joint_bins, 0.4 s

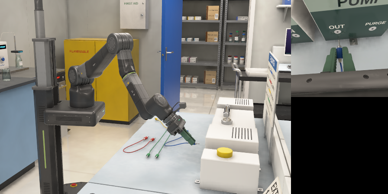R joints 43 69 68 -98 -24 -107, 691 -463 79, 71 -12 -70, -17 -99 0, 12. Torso joints 481. Base. Camera 637 -1873 598, -10 97 -22, 99 11 1

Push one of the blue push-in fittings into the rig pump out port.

124 140 113 126 131 133 0 128 128 128 128
